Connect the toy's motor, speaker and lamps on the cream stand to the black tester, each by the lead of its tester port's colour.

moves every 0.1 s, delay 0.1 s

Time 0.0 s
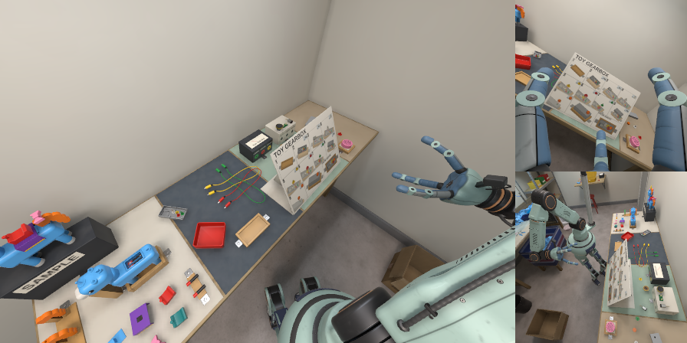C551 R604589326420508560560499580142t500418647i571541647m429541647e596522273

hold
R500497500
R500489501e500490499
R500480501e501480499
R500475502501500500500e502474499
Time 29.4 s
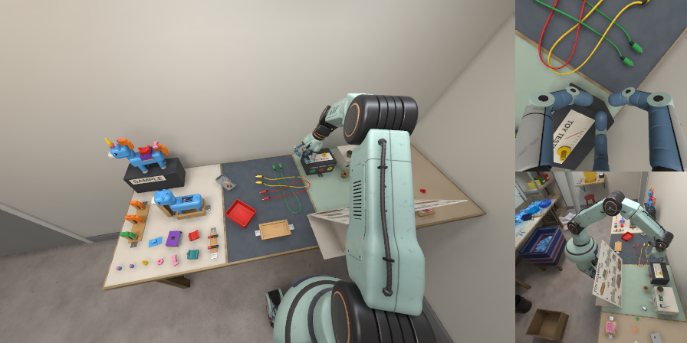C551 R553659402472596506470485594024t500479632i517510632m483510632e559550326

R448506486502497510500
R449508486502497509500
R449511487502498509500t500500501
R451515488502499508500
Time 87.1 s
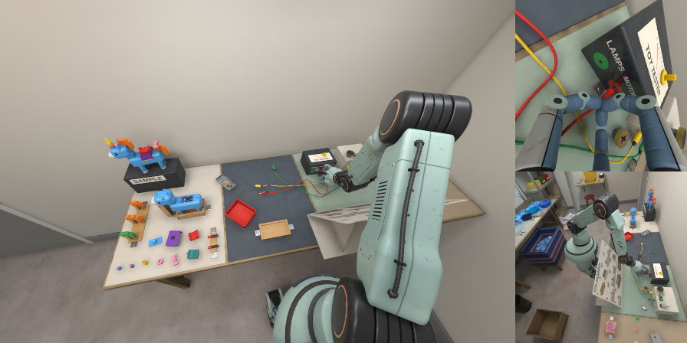C551 R587676387495573568578460549001t500493634i505505631m490507633e577548321

hold
hold
hold
Rt500508494i496495496m508494494
R500501501502500501500
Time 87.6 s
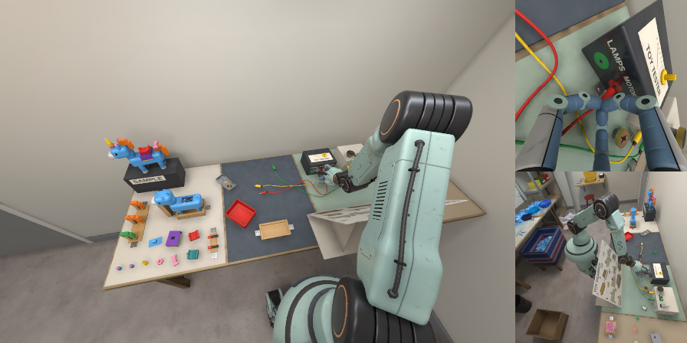C551 R587676387495573568578460549001t500493634i505505631m490507633e577548321

R501502501506499501500
R502504501509498501500t500509494
R501504502508498501500
R500503504505498501500t500508494
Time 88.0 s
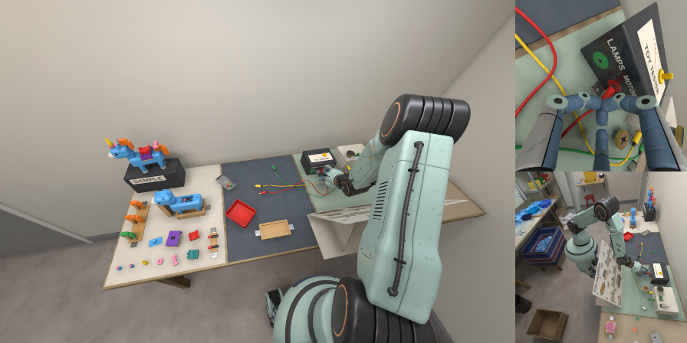C551 R588677388492566574578457546001t500493634i505505631m490507633e580552322

R499501506503499501500t500509494
R498500507t500509493i495495495m509493492
R498500508t500510493i494494495m510493492
R498500509m511493492
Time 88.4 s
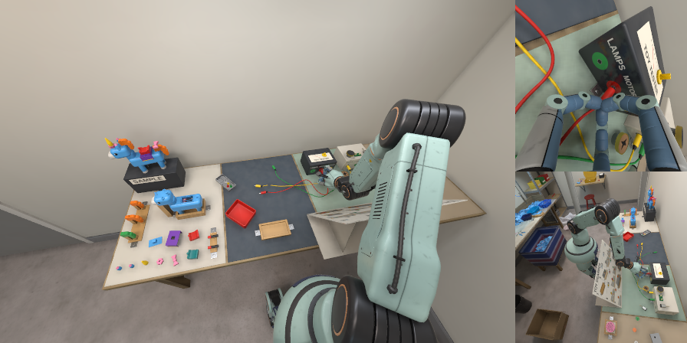C551 R587677389491564576578457546001t500493634i505505630m490507633e580553323

R498500511
R498499512
R498499514
R500501501500500500500
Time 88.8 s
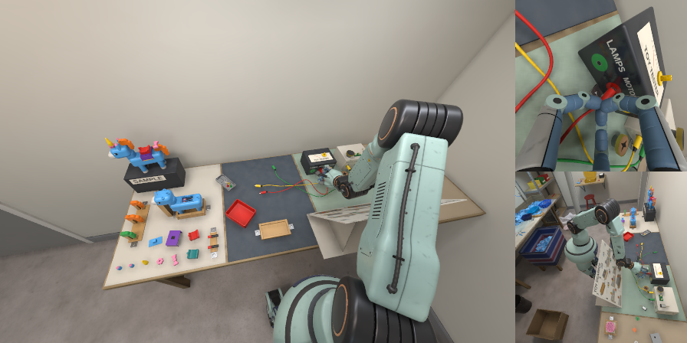C551 R587677391491564576578457546001t500492634i504505630m490506633e579553324

R501502499
hold
hold
hold
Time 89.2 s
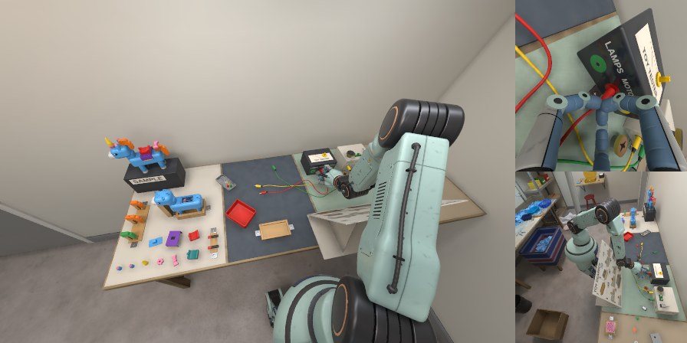C551 R587677390491564576578457546001t500493634i505505630m490507633e580553323

hold
R501501498
R502501496
R502501496500500500500
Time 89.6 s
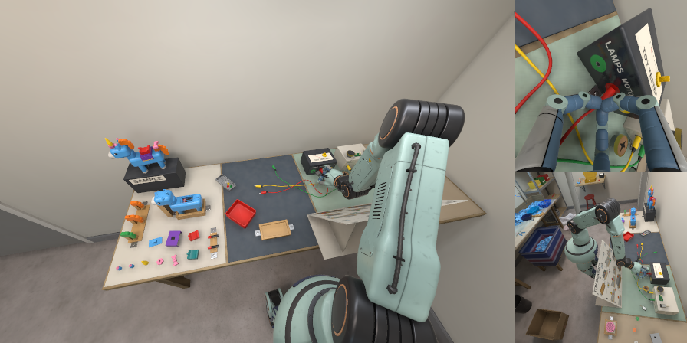C551 R587677389491564576578457546001t500493634i505505631m491507633e580553323

hold
R501501497500500500500
hold
R500500500
hold
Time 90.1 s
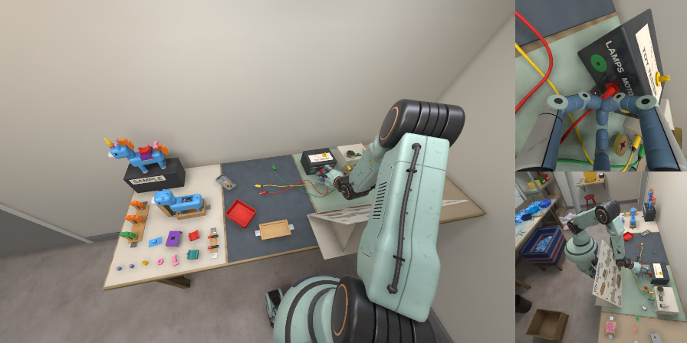C551 R587677389491564577577456546001t500493635i505505631m491507633e580553323

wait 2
Rt500511492i493494494m510492491
Rt500507494i497496496m507494493
Rt500496497i505500500m499499497
Rt500488499i512504502m493502499
Rt500486500i512505502m491503500
Rt500487500i509505502m491504501
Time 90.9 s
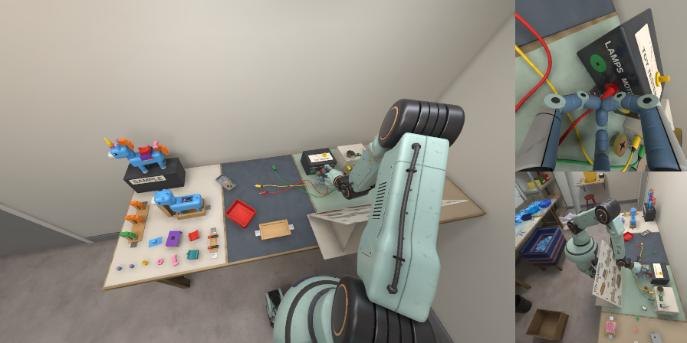C551 R587677389491564576577456546011t500486633i511506631m488507632e580553323

Rt500495500m496502501
Rt500499499m499501500
Rt500502500
hold
Rt500501500
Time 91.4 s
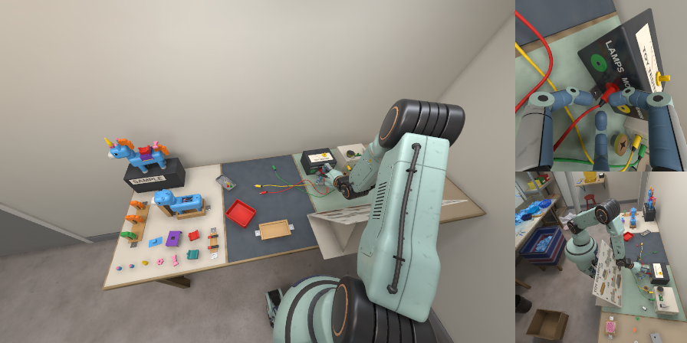C551 R587677389491564576577456546025t500480633i518510633m482510633e580553323

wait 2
R501498497
R502495495
R500490495500499500500
R497484495501498500500
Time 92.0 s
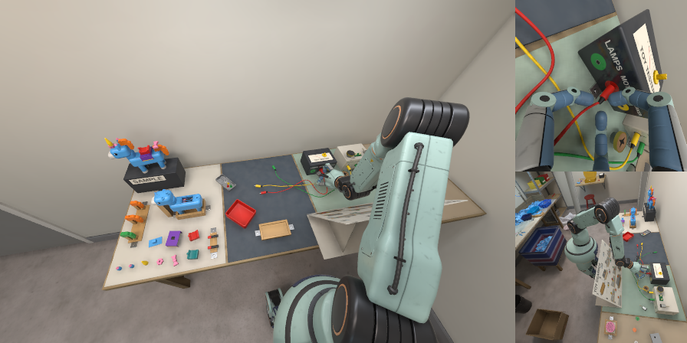C551 R587675387490564576577456546025t500480633i518510633m482510633e580551321

R490479493501495500500
R483477491500491500500
R473477490499485501500
R464481489498480501500
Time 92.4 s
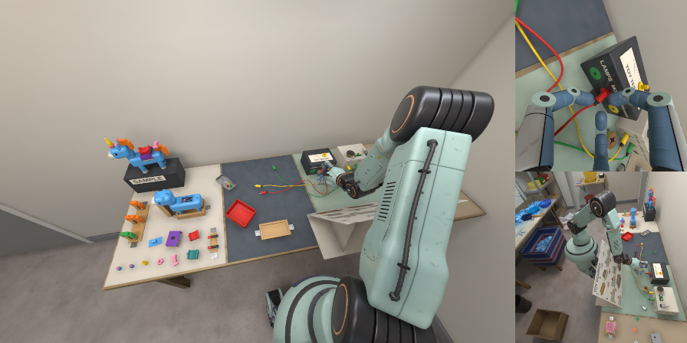C551 R580665384480563575570456556025t500480633i518510633m482510633e578542316

R456486488497475501500
R451491488496472500500
R447496488496469499500
R445499487496468498500
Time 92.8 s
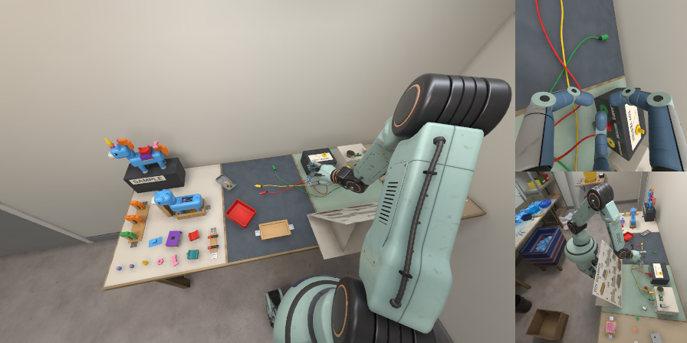C551 R558661378454567558542459581025t500480633i518510633m482510633e572537314

R445500487496466496500
R444501487496465494500
R445506488497463492500
R447511489497463490500
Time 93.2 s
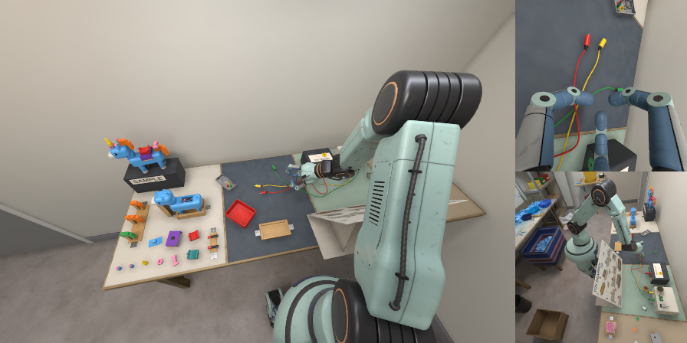C551 R534662371439575525492463592025t500480633i518510633m482510633e562538317

R453517490497466490500
R459521491498470490500
R467524492499475492500
R476524494499482494500
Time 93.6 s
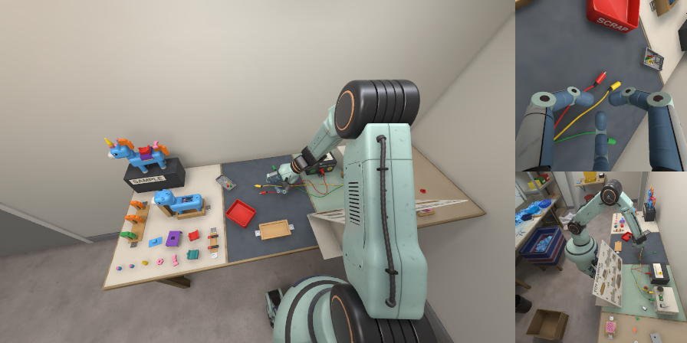C551 R516671367446584496447470579025t500480633i518510633m482510633e549545323

R485521497499488496500
R491516498499494498500
R495510499499498499500
R499506499
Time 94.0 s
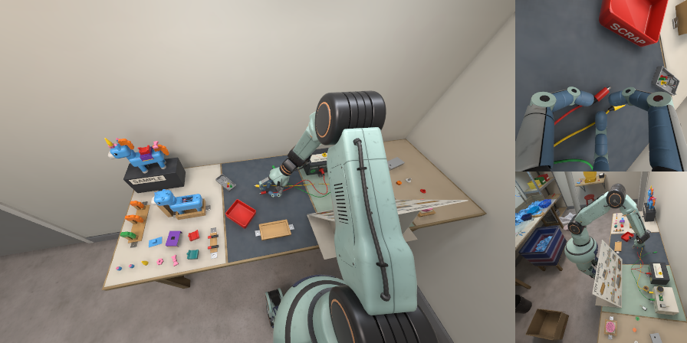C551 R511678365451586488437474573025t500480633i518510633m482510633e544551326

R500503500
R500501500500500500500
hold
hold
R499501502
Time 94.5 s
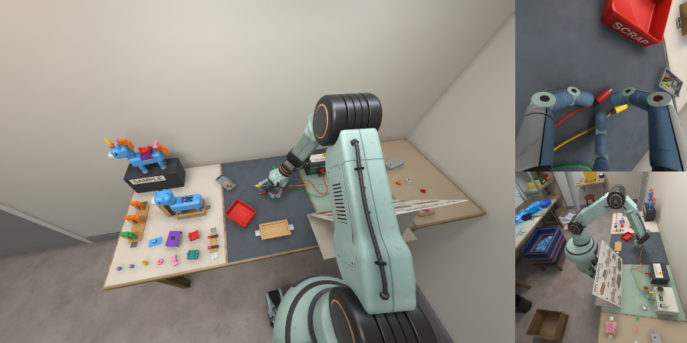C551 R511679365451586488437474573025t500480633i518510633m482510633e544551327

R498504503
R498507503
R498509503
R499510502
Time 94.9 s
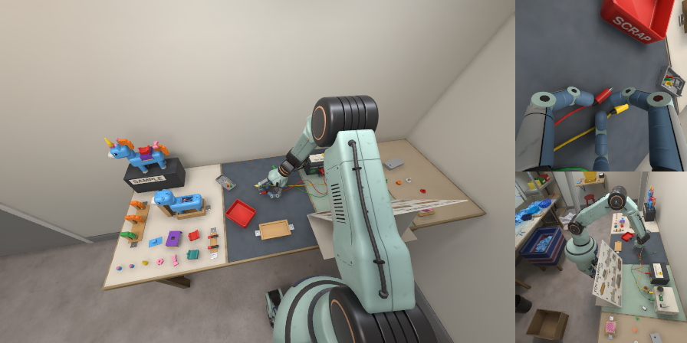C551 R511682367451586488437474573025t500480633i518510633m482510633e544554328

R499510501
R500508500
R500507499
Rt500504501i495497500m503497501
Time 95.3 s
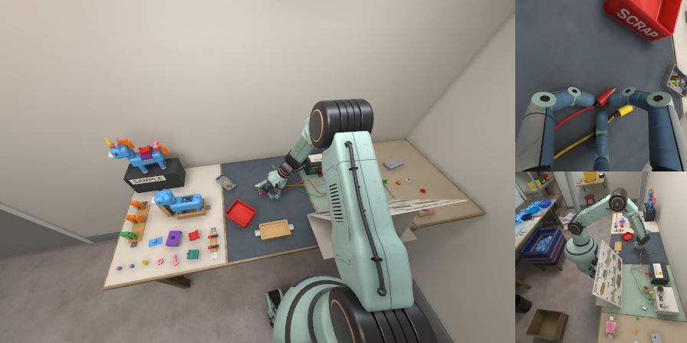C551 R510684367451587488437474573024t500481632i518510633m483512632e543556330

R499507500499500501500
Rt500504501m503496500
Rt500504501i499500500m503495500
Rt500504500m499498500
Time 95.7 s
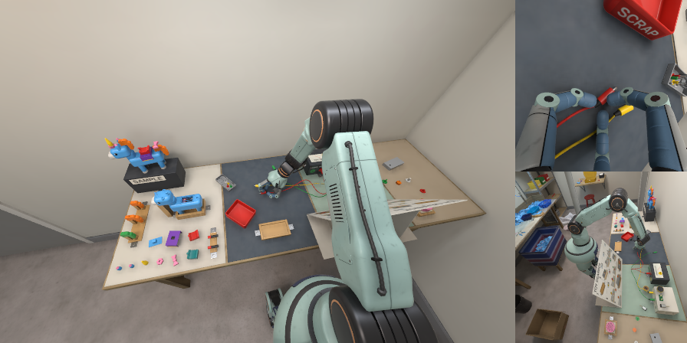C551 R511684367451586488437474573019t500485633i516508633m485511633e543556330

Rt500504500
Rt500501499i496498498m502496498
Rt500502498i494496497m505494497
R498504499
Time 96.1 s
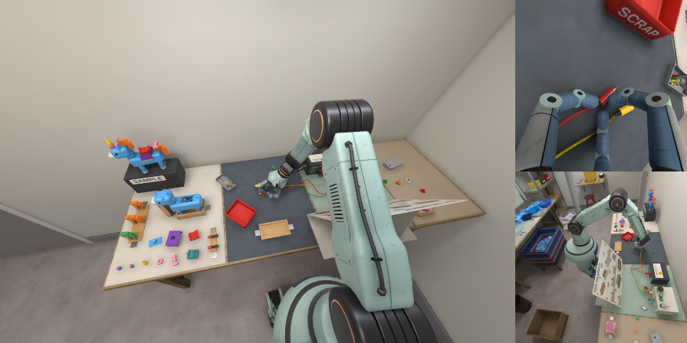C551 R511684367451586488437474573016t500487632i515509632m486511632e543556330

R498498499m504495498
R499493499
R500488500t500501500i498499500m501499500
R500488500t500502499i497499499m502498499
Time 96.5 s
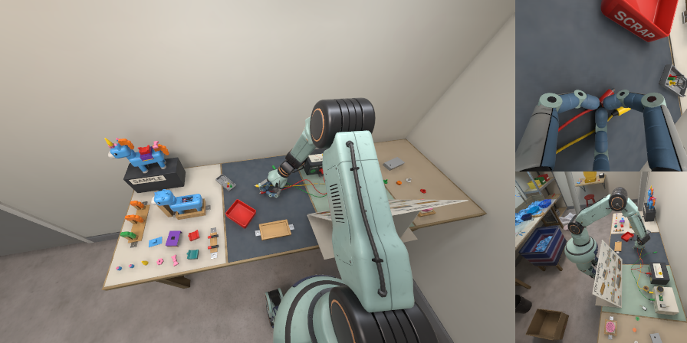C551 R510681367451586488437474573008t500489631i510506630m489507630e544554328

R500489500i498499500m501499500
R500492500t500502499m502499499
R500495500
hold
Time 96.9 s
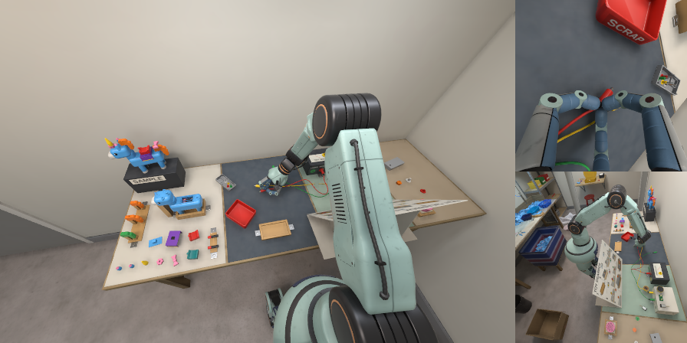C551 R510678367451586488437474573006t500489631i509505630m490506630e544551327

Rt500503499i498499499m503498499
Ri497498499m504497498
Rt500504498i496498498m505497497
Rt500504498m505496497
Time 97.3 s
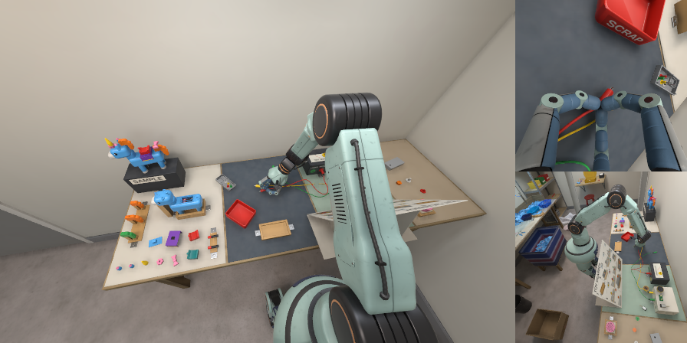C551 R510678367451586488437474573003t500490631i507504629m490507631e544551327

Rt500503499i499500500m503497498
R502498500500501500500t500504498i498499500m505496497
R506495500500503500500t500505498
R514491501500506501500i498498499
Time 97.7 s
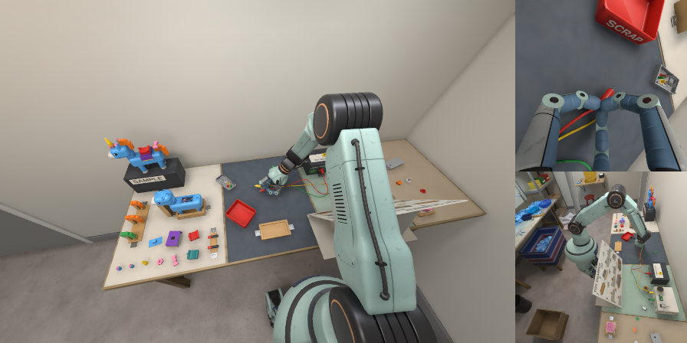C551 R512677367450586489439474575002t500491632i506504629m491507632e545550326

R522487503500509501500t500505497m506495496
R531485504500513501500
R541484506500518502500
R548487507499521502500
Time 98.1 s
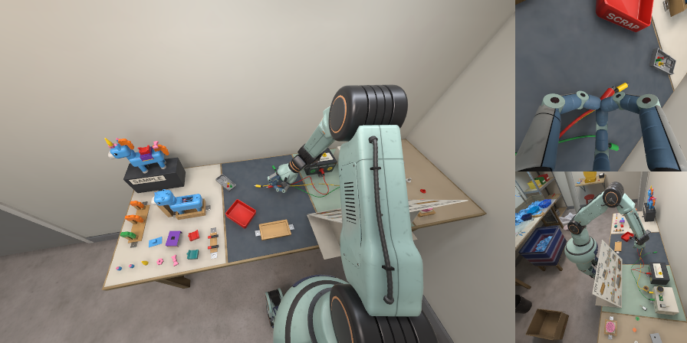C551 R525670369447585499455473585002t500491632i506504629m491507632e553544323

R552492508499522502500
R554497509499522502500t500506496i497498498m507495495
R556499509499522502500t500505497m506495496
R555500509500522502500t500506496m507495495
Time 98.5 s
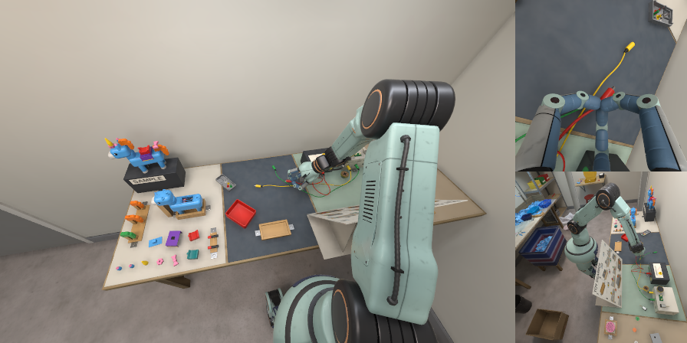C551 R549668373447583516487473595002t500491632i506504629m491507632e567542319

R555501509501521501500t500505497
R555501509502520501500m506495495
R556501510502520501500
R556501510502520501500
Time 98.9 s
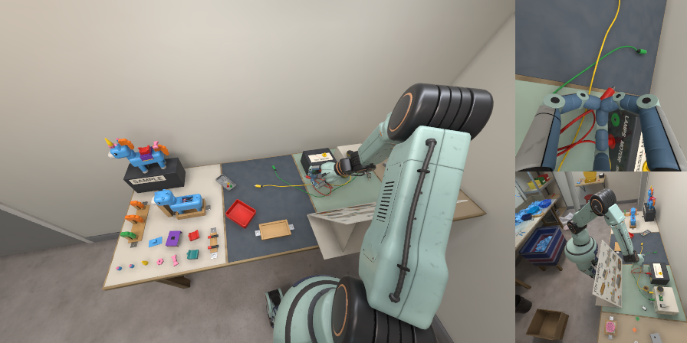C551 R573668378452581534518471594002t500491633i506504629m491507632e580544317

R556501509503520501500
R556500510503519501500t500506496i496497498m507494495
R555500509504518500500
R556501510504518500500i497498498m506495495
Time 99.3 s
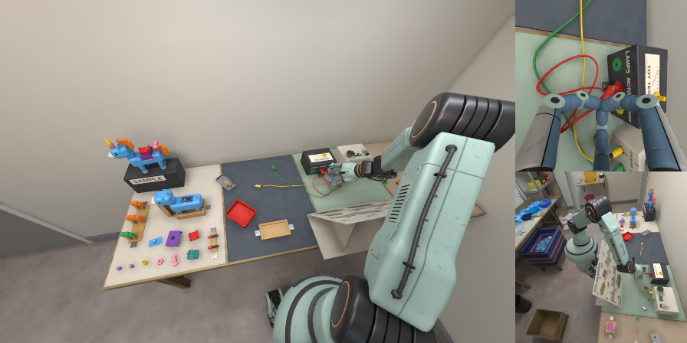C551 R598668382463578550544468584002t500491633i505504630m491507633e591547314

R555501510505517500500t500507496i496497498m508494494
R555501510505517500500t500508495i495496497m509494493
R555501509505516499500i494496495m510493492
R554501509506515499500t500508494i494496495
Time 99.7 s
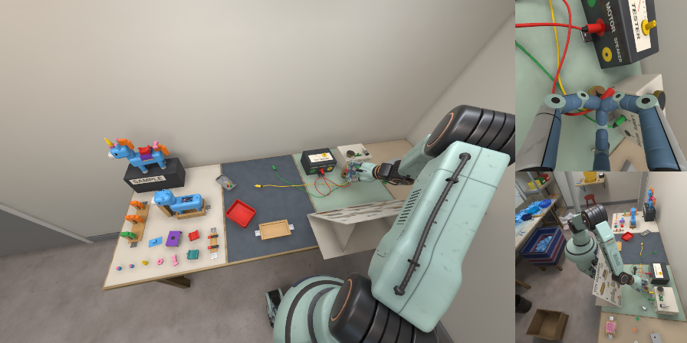C551 R623669387477574563563463568001t500491633i505504630m491507633e600552311

R553502510506515499500
R547504510505513499500
R539508509505510499500
R529510509504507500500
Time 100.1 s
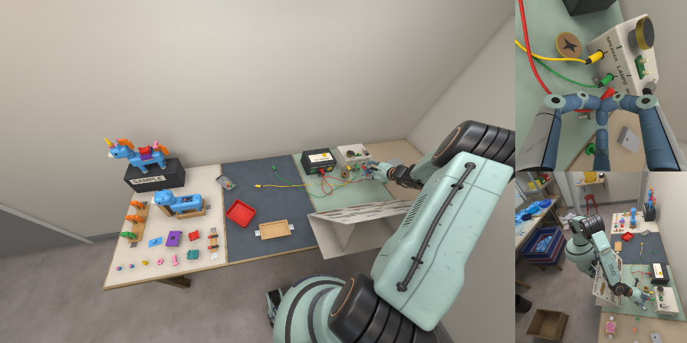C551 R644670391489569571574458552001t500492633i505504630m491507633e608560310

R520512509503505500500
R510511508t500507495i495496497m508493493
R503510507501500499500i496497498m508494494
R500507505t500506496i497497498m507494495
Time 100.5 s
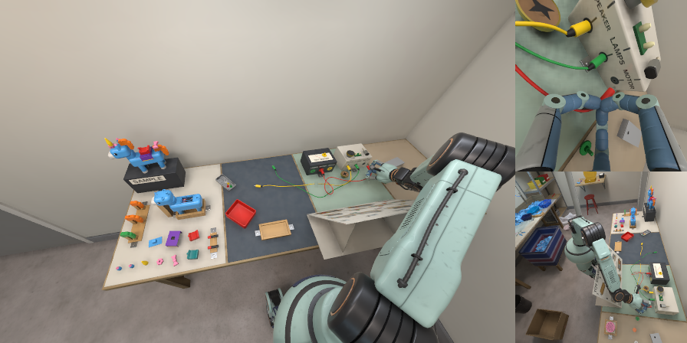C551 R650675394492567574576456548001t500491633i505504630m491507633e611567311

R499504504
Rm507494494
hold
hold
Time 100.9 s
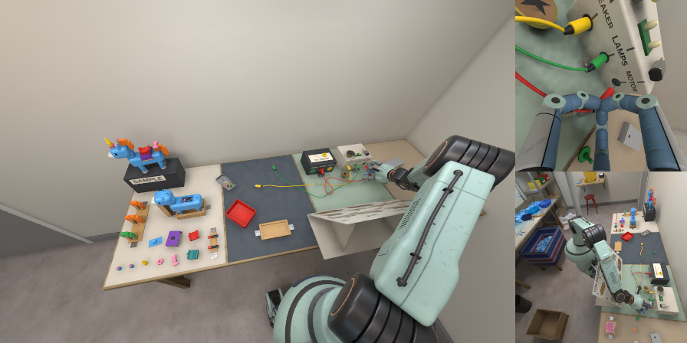C551 R650676395492567574576456548001t500491633i505504630m491507633e611568312

hold
R499501501499500499500
R499501503497501499500
R499501505496502499500
R499500505496502499500
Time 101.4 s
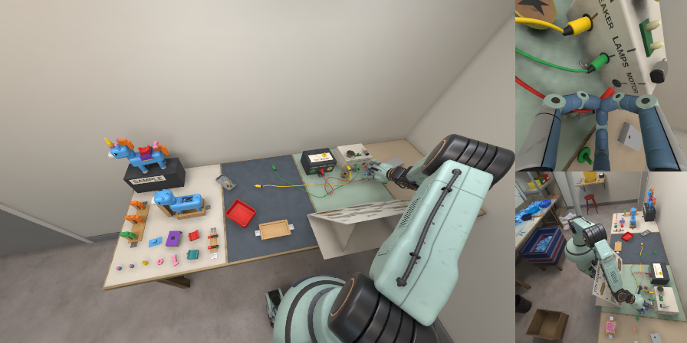C551 R649676397494570572576457548001t500491633i505504630m491507633e609568313

R499500505497502500500
R499500505498501500500
R498501505
R499500505
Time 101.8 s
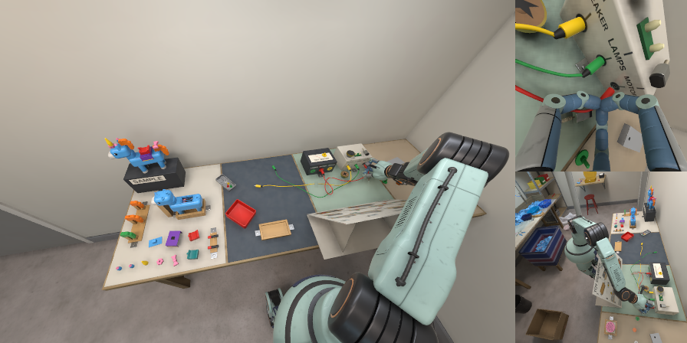C551 R649677399496572569577458548001t500491633i505504630m491506633e608568314

R499500504i496497498m508494494
R500500500t500508495i495496497m509494493
Rt500509494i494496496m510493492
R500501500
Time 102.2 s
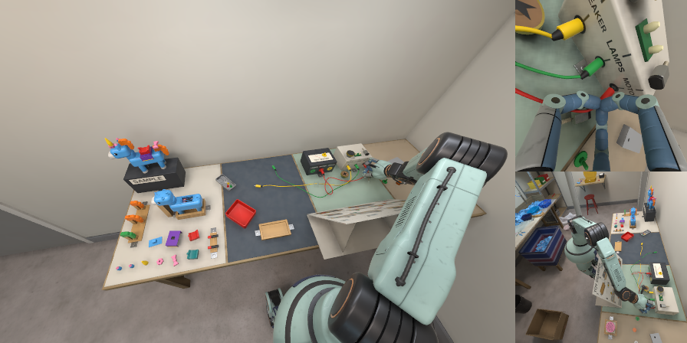C551 R649676399496572569577458548001t500491633i505504630m491506633e608568314

hold
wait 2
Rt500508495i495496497m509494493
R500500502t500507496i496497498m508494494
R499499503
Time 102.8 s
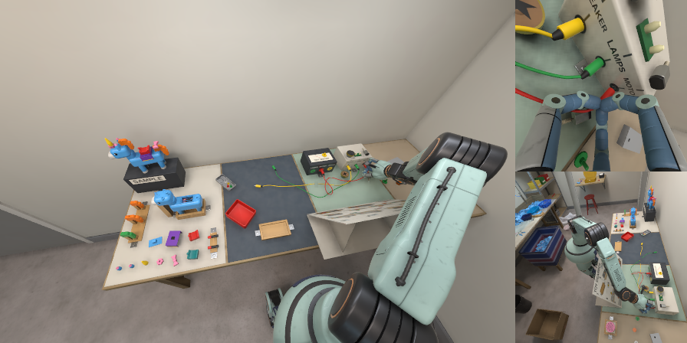C551 R649677399496572569577458548001t500491633i505504630m491506633e608568314

R499499505t500508495i496497497m508494493
R499499507t500509494i495496496m510493492
R498500508i494496495m511493491
R498500509
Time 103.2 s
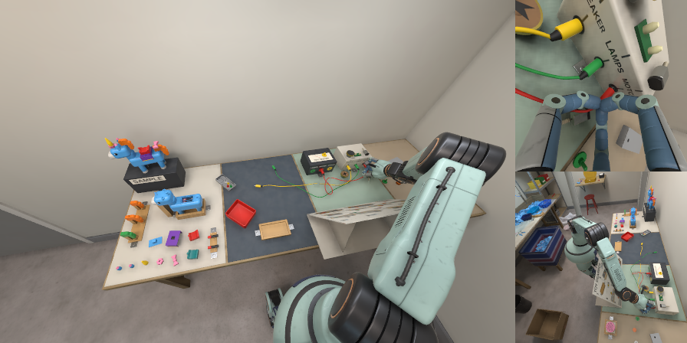C551 R649676400496572569577458548001t500491633i505504630m491506633e608569315

R498500510
R498500512
R499500510
R498500512
